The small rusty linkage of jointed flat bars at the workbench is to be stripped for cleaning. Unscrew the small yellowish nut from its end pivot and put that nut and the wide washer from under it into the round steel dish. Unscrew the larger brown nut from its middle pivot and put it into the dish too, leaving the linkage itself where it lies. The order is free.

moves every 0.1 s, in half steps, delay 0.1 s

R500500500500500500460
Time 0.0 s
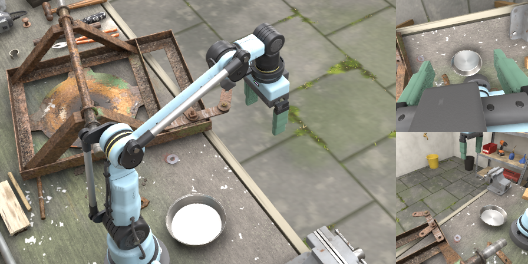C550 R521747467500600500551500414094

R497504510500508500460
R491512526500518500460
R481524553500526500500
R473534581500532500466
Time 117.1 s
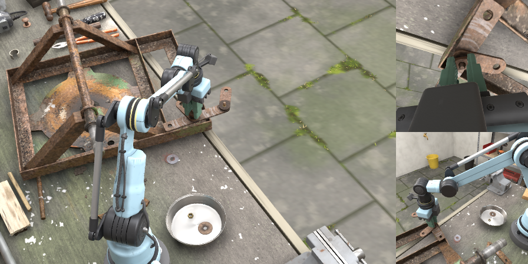C550 R476808526500600500413500549018

R500502500500502500514
hold
hold
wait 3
R500500500500526500500
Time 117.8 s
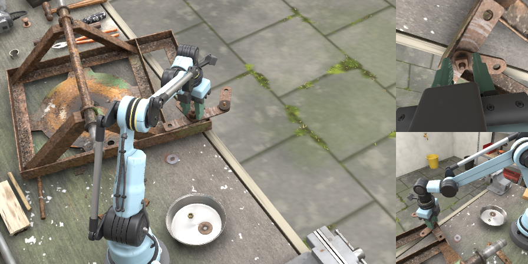C550 R476808526500600500413500549032

R500500500500572500500
R500500500500608500500
R500500500500620500500
R500498500500622500500
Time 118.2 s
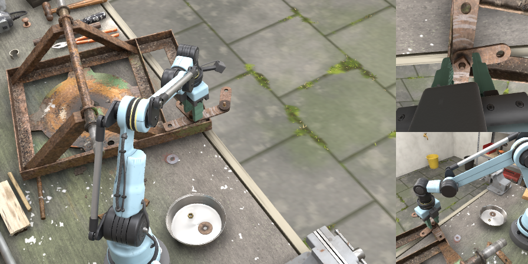C550 R476808526500600500449500586032

R500498500500622500500
R500500500500624500500
R500500500500624500500
R500500500500624500500
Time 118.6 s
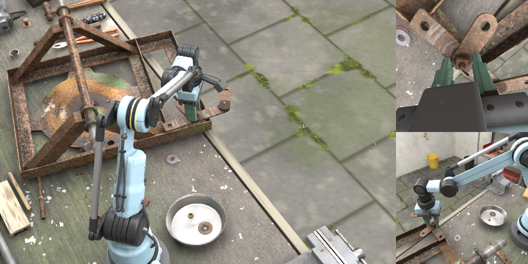C550 R476808526500600500532500595032

R500500500500622500500
R500500500500622500500
R500500500500622500500
R500500500500624500500
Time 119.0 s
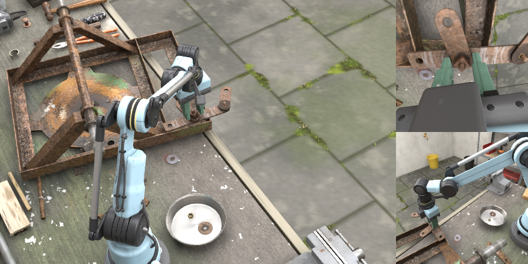C550 R476808526500600500592500539032

R500500500500624500500
R498500500500622500500
R498500500500624500500
R500500500500624500500
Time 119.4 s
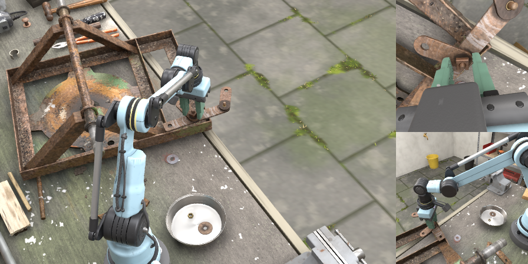C550 R476808526500600500589500455032

R500500500500622500500
R500500500500624500500
R500498500500624500500
R500498500500624500500
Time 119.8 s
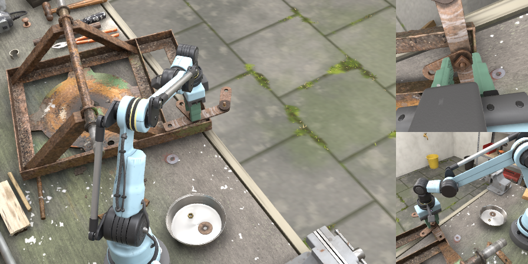C550 R476808526500600500525500403032

R500500500500622500500
R500500500500598500500
R500500500500552500500
hold
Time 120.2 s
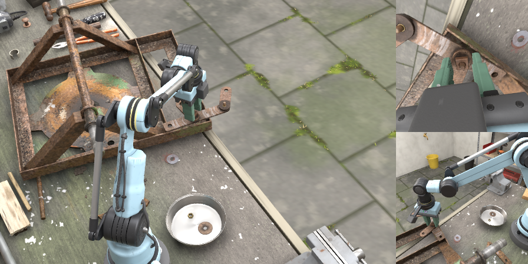C550 R476808526500600499453500412032

hold
hold
R500500500502500500468
hold
R500500500500500500500
